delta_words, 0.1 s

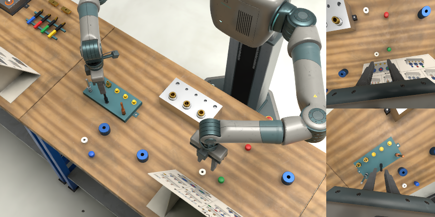R -324 1564 1017, 0 100 0, 17 0 -99, 29. L 99 1540 655, 0 100 0, 78 0 -62, 48. Base. Camera 1701, -4 86 50, 100 4 0

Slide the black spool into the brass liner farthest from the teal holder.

R right 1 down 3 near 1 L right 1 B500500500
